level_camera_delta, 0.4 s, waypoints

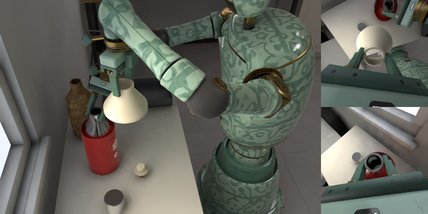R -216 711 774, -36 68 -64, -88 -1 48, 45. L -102 525 692, 1 100 -1, 45 0 89, 56. Base. Camera 1688, 0 66 75, 100 0 0

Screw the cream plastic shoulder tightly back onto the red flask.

R503498505501500500533 L500500500500500500490 B500500500
